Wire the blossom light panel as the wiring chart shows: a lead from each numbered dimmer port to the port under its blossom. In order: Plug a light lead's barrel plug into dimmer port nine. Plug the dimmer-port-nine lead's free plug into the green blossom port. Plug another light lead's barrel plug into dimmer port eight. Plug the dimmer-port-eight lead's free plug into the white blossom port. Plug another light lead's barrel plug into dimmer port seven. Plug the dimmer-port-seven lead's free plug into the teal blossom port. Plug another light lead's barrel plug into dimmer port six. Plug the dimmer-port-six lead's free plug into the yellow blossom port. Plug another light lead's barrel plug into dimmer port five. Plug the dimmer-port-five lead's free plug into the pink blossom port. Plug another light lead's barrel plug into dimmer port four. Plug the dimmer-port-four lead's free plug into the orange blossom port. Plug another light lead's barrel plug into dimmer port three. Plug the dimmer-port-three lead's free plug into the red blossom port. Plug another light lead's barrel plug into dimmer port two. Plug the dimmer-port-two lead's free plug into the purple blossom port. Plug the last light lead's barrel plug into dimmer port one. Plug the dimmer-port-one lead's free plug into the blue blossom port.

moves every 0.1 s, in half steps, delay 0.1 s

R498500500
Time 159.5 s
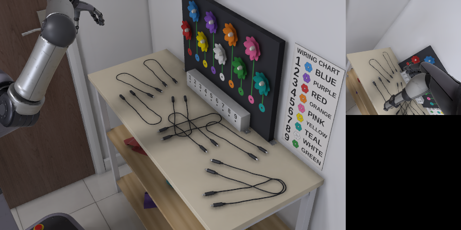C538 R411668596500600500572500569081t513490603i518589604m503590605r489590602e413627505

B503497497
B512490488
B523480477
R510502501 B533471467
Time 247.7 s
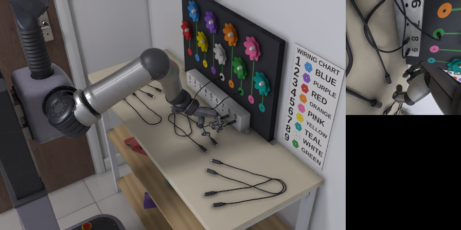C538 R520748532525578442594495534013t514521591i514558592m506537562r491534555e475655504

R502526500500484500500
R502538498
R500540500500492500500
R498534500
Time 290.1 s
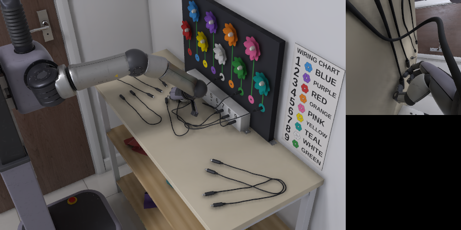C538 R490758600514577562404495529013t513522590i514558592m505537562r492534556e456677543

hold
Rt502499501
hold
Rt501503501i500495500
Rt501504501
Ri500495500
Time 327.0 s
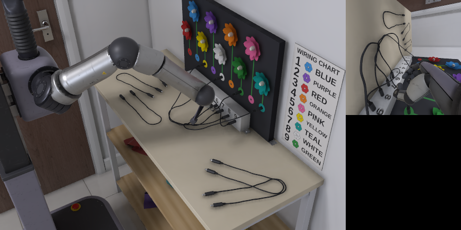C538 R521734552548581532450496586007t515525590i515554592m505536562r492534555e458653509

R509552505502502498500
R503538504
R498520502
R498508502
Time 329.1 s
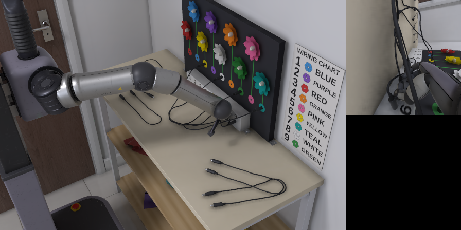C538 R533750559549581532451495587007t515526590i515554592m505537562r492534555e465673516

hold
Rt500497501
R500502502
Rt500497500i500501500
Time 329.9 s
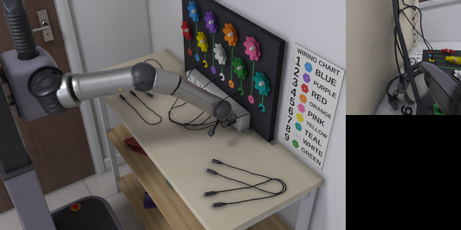C538 R533751559549581533451495587008t515525590i515554591m505537562r492534555e465674517

R500498500
Rt500503500i501495500
Rt500497500i501494500
Ri501496500
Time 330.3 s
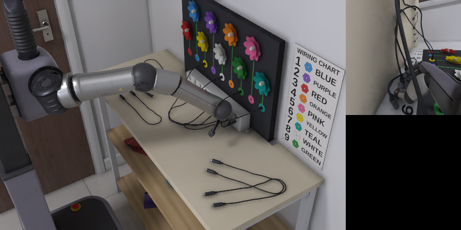C538 R533751559549581533451495587003t515527591i515549592m505537562r492534555e465674517

Rt500502498i500496497
Rt501509497i501493495m500500497r500500498
Rt501512495i502491494
R498498500r500500497
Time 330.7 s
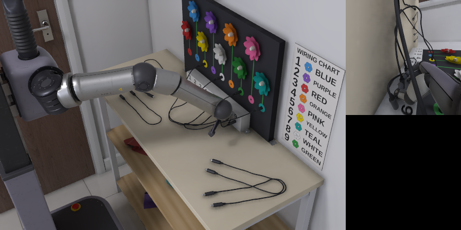C538 R533751559549581533451495587001t515528590i516547591m505537560r492534554e465674517

Ri501490495m500500497
Rt501510496r500500498
Rm500500497r500500498
Rt501511495m500500497r500500498
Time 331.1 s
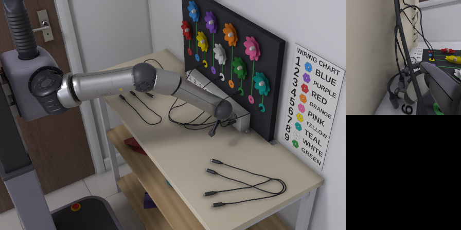C538 R533751559549581533451495587001t515528590i520546592m505537557r492534551e465674517

Rt501513494i498489493r500500498
Rt502519489i499484488m500500498r500500498
Rt503520488i501482486m500501498r500501498
R500496502t503518490i503483488
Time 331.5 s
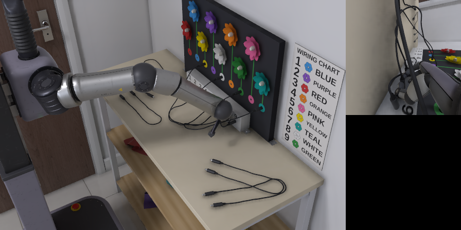C538 R533751559549581533451495587000t514529590i516546592m505537554r492534549e465674517

R502494502t502513494i503487492m500501498r500501499
R504494501t502509496i502490494r500501499
R506496501t501512495i502489493
R508498503t502514494i503487492
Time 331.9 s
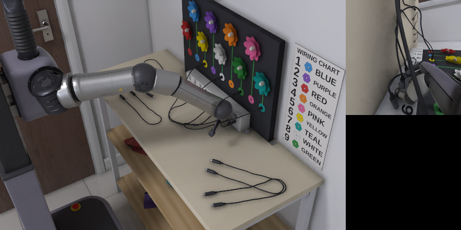C538 R533751559549581533450495587001t514528590i516547592m505538552r492536547e465675517

R510500503t502516492i503485490m500500501r499501499
R511500505t502517491i503483488
R509498505t503519490i504482487
R509496507t503519489i504481486
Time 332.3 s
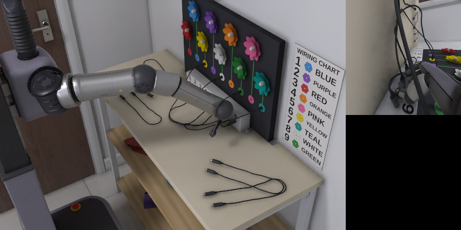C538 R534751559549581533450495587000t515529590i516547592m505538553r491536546e465676517

R511496507
R513494508
R515492506
hold
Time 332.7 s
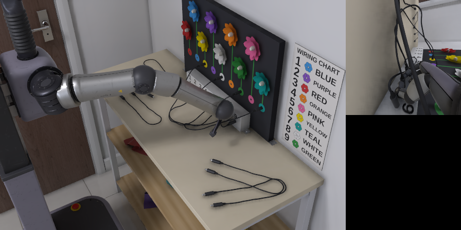C538 R534751559548581533450495587000t515530589i516547592m505538553r491537546e465677518

R515494504
hold
R515496504
R513496506
hold
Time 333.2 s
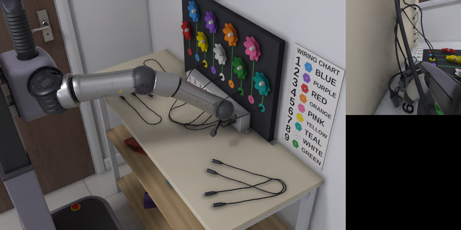C538 R534751559548581533450495586000t516530589i516547592m505538553r491536546e465678518

hold
R505494505
R497494504
R494494503
R492494501
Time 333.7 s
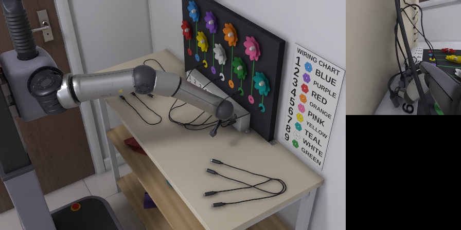C538 R534751559549581533450495587000t516530589i516547592m505538553r491536546e465675517

hold
hold
hold
hold
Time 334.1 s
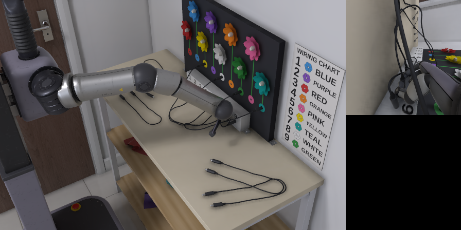C538 R534751559549581533451495587000t515530590i516547592m505538553r491536546e465675517

hold
R498496502t502517490i504483487r501499501
Rt501509496i502492494m500499504r501499504
Rt500499500i500502499m500498507r500499505
Rt499496501i499507500m500500505r500497506
R498498502t499496501i498507499m500500505r500498506
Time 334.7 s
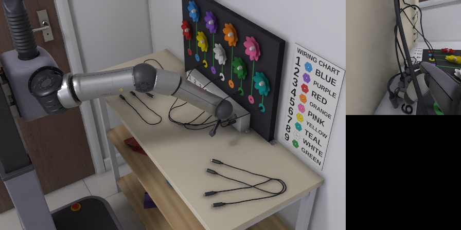C538 R534751559549581533451495587003t515528590i516550592m505536559r491534552e465675517

Ri498505500m500500504
R500496500i499502500
R498494500t499498500
R498488498
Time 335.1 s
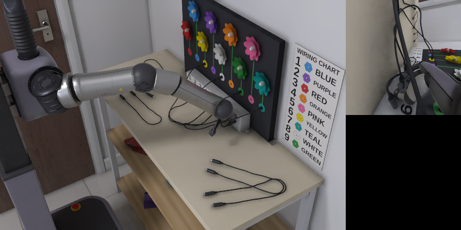C538 R534750560549581533451495587007t515525590i515554592m505536562r492533556e465675517

R496484497
R494478497i500499500r500501500
R494478497t500501500
R494482499
